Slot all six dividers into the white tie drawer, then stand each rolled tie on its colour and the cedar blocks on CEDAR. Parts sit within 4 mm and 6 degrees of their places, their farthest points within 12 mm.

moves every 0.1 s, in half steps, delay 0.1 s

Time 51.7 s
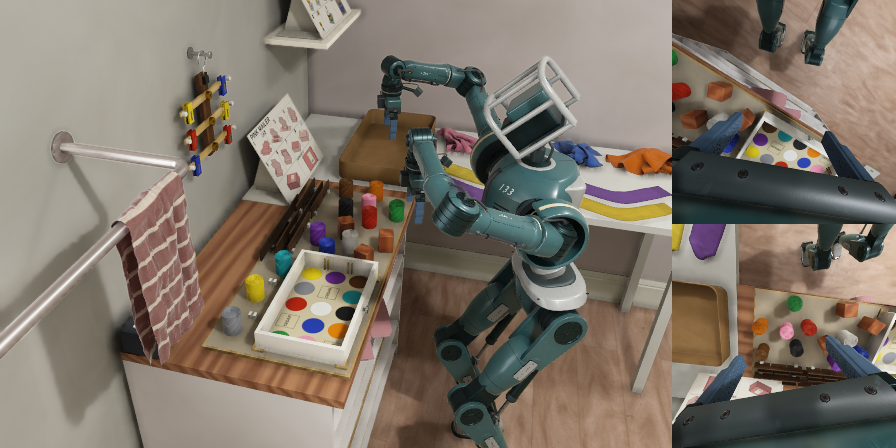C532 R545715735499600500508500400110e613682760 L556728628500600501507501400110e567684555

hold
B503502500
B510508500
B520515501
B529523502
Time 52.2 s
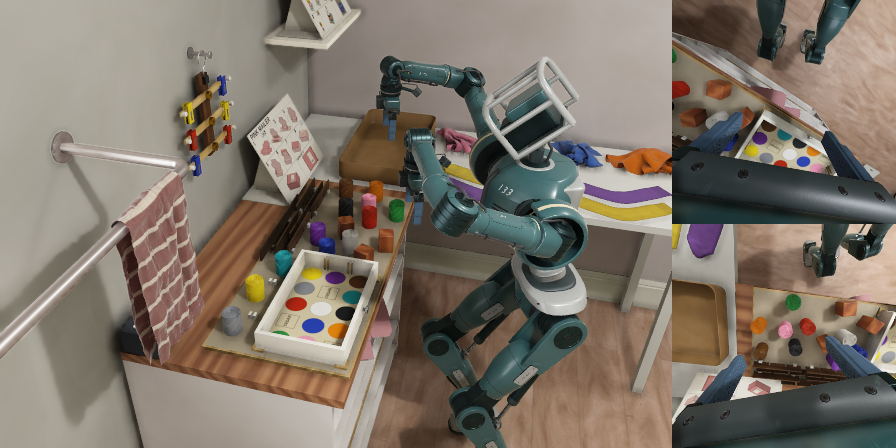C532 R542715732499600499508500400110e609682757 L553727625500600500507500400110e563684552

B536529502
B541532502
B544533502
B543533502
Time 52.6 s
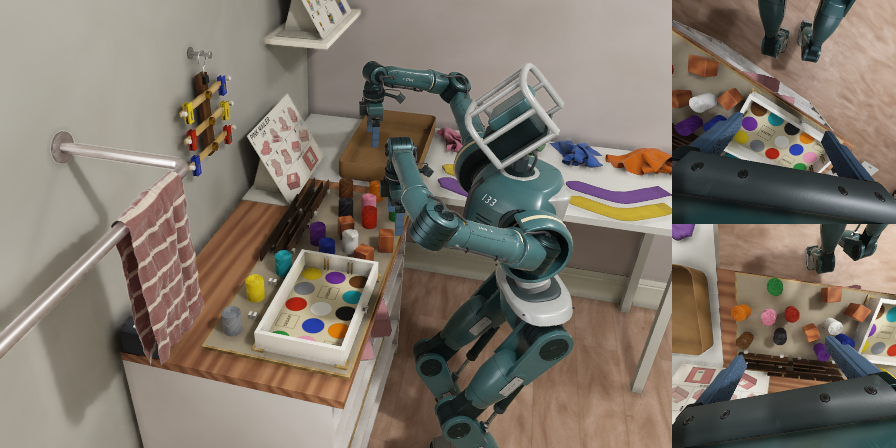C532 R525715717499600500509500400110e593682742 L537727610500600501508501400110e548684537

B539531502
B533527502
B526520501
B517513500
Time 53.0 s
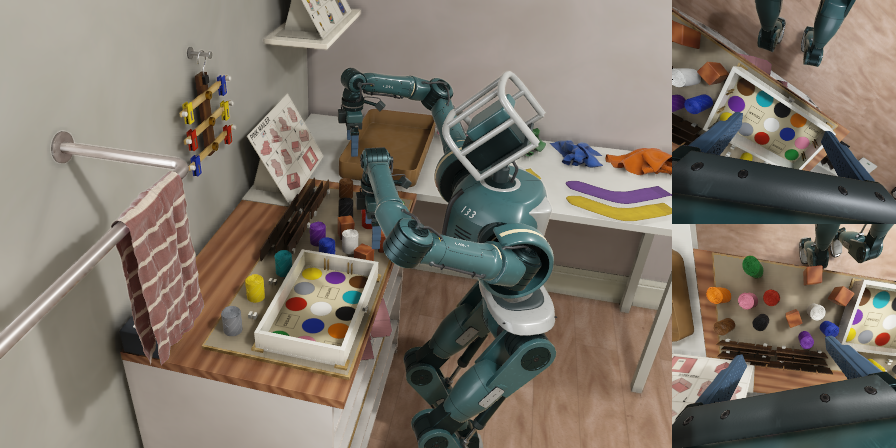C532 R510715703499600500509500400110e578682729 L523728597500600501508501400110e535684524

hold
hold
hold
R500500502 B501501500
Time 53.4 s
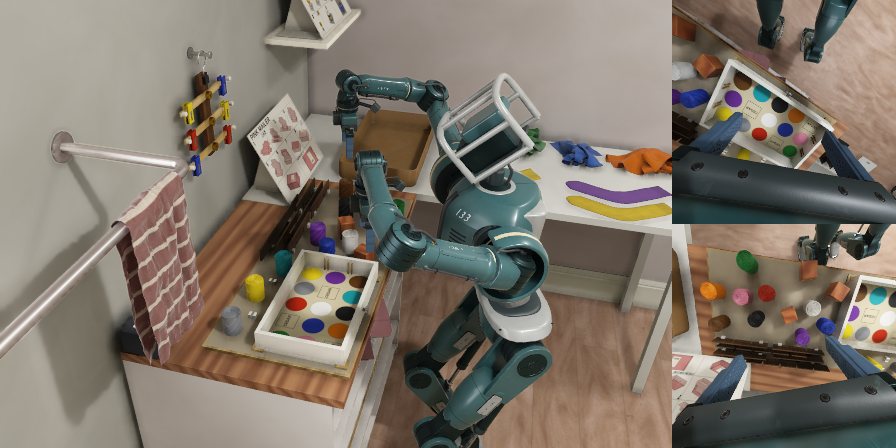C532 R509715702499600500509500400110e577682728 L522727596500600501508501400110e533684522

R497502505498504500500
R498504513496510501500
R500506524494518503500
R499510537492524503500e514516510
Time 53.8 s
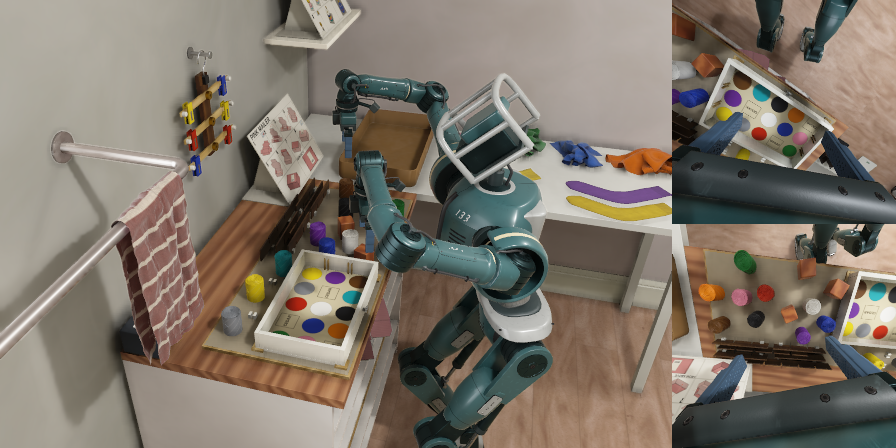C532 R509716705498600497502497400110e578685729 L521728595500600501508501400110e533684522

R498516543490530502500e519524513
R497522549486538503500e517532515
R496530556484542503500e517542517
R494540558482546501500e515550518
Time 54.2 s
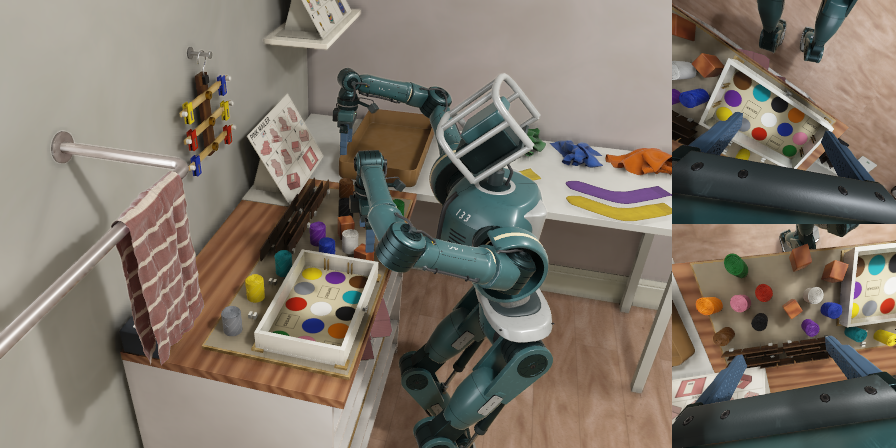C532 R508720715494599489476488404110e581691732 L521728595500600501508501400110e533684522

R494550556479550498500e513558518
R492560554479552496500e503562516
R486570547477552494500e498566513
R481580538476552490500e490572510
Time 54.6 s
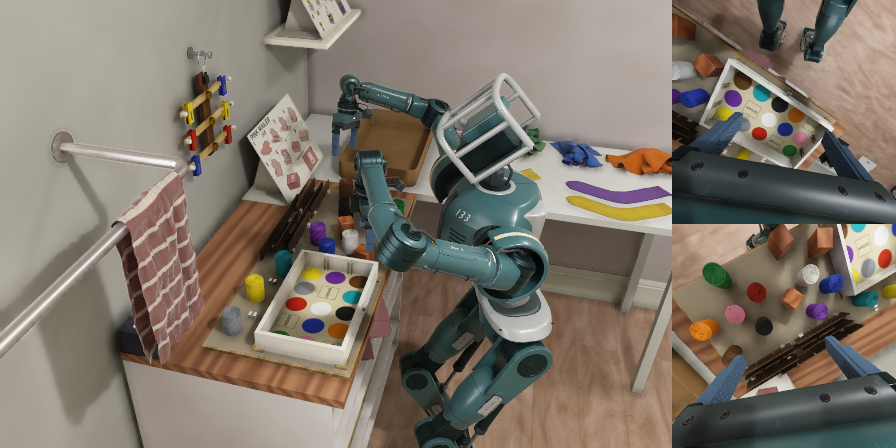C532 R507730726491597477447476419110e583701735 L521728595500600501508501400110e533684522

R474586525477550486500e478570504
R466590512478548482500e467570500
R459594497480546479500e456568494
R450590481484542479500e449558487
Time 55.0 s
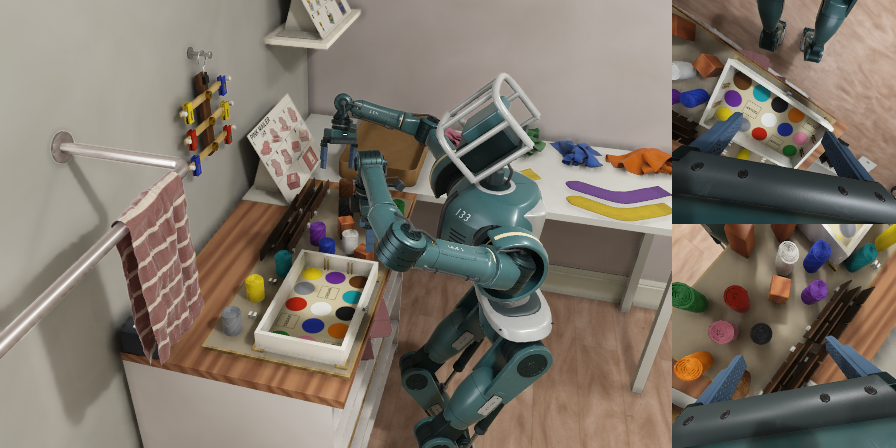C532 R500752730491592462416472453110e576719735 L521727595500600501508501400110e533683522

R443584468488536478500e438552481
R438574459492532477500e428542475
R434564451498530476500e425530469
R433552445504528477500e424518465
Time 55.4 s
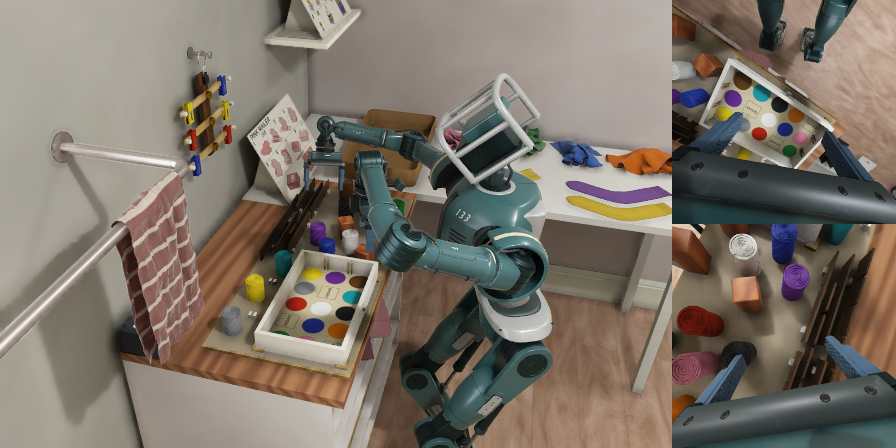C532 R487768722497590458404486477110e561729730 L521727595500600501508501400110e533684522

R431538444509526480500e424502463
R431522446513522481500e425492457
R434508453518522485500e429484456
R438498459522522488500e435478455
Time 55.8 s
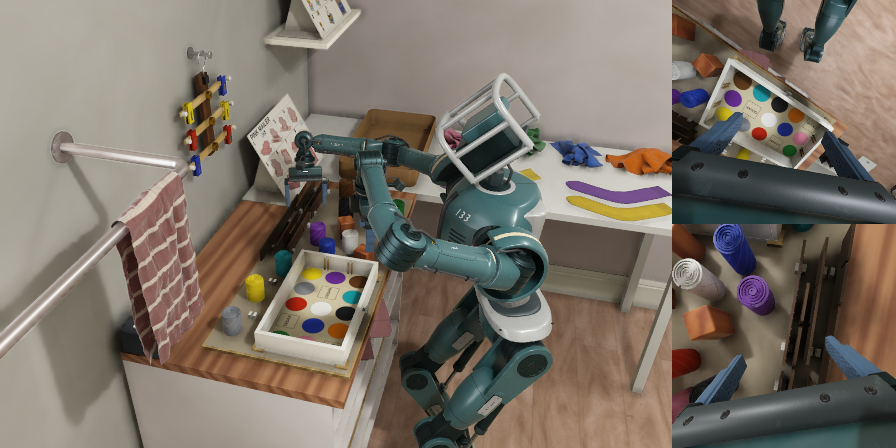C532 R473773711503594465400501494110e545728721 L521727595500600501508501400110e533684522

R443490468525522491500e441470458
R449482475526522495500e450464462
R452476484524522498500e459466463
R458472491522522500500e463464466
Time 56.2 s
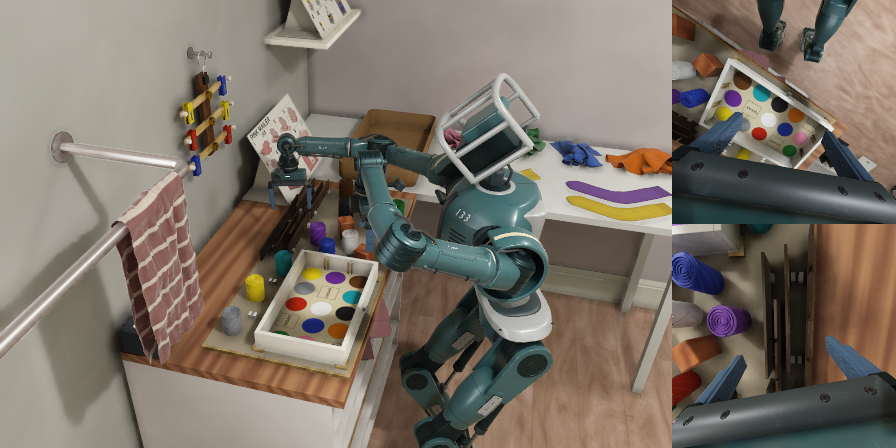C532 R461770705504598482401506511110e534721712 L521728595500600501508501400110e533684522

R462470495523520502500e472466471
R469468498521516502500e477472474
R476472500517512503500e484474477
R482478501513510504500
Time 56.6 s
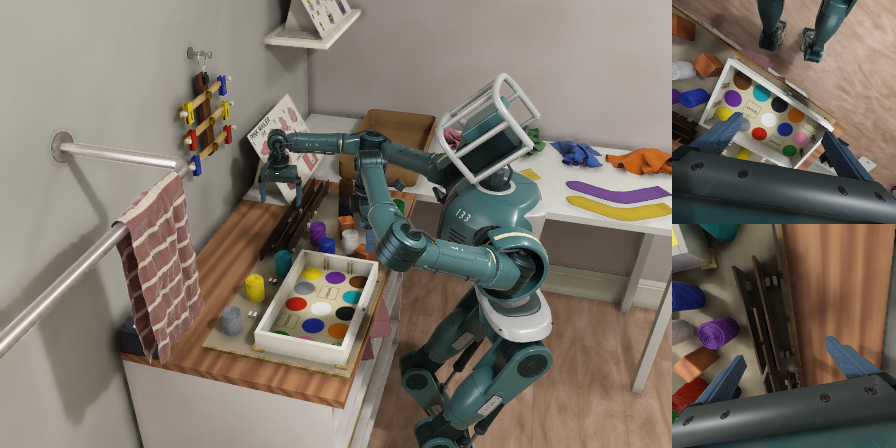C532 R455764704501600496403502524110e529714706 L521727595500600501508501400110e533683522

R488484500509508502500
R494490499
hold
R500500502
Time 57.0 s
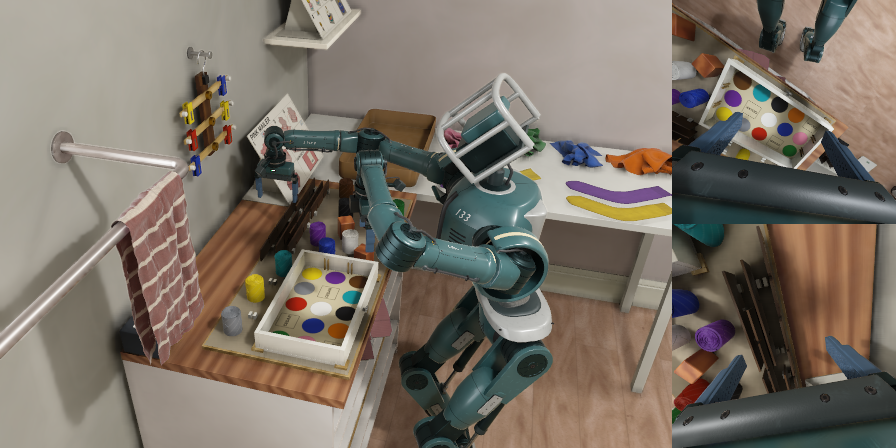C532 R453761705500600500404500527110e528713704 L521728595500600501508501400110e533684522

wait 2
R500526500500500500460 L504500457
R500548502500500500460 L506500413
R500558500500500500460 L508498391
R500550498500500502460 L510498399
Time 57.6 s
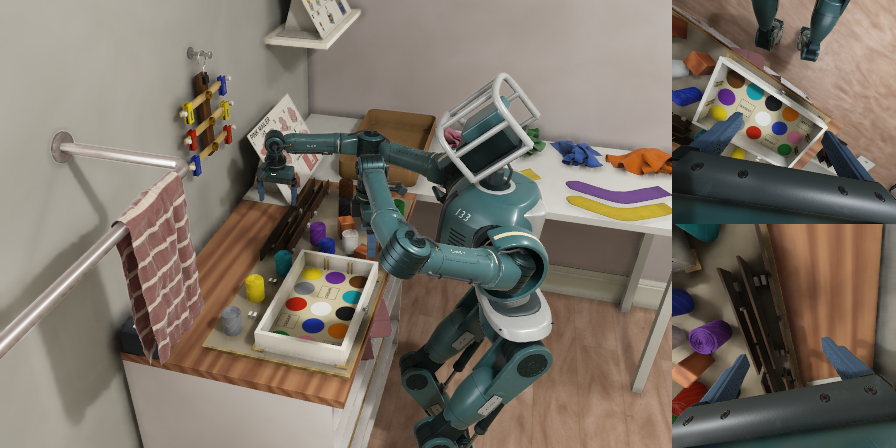C532 R453768705500600500404500528091e528716705 L522728584500600501508501400110e538686509

R500532500500500502460 L507500438
R500510502500500500460 L502500477
R500500500500500500460
R500500500500500500460
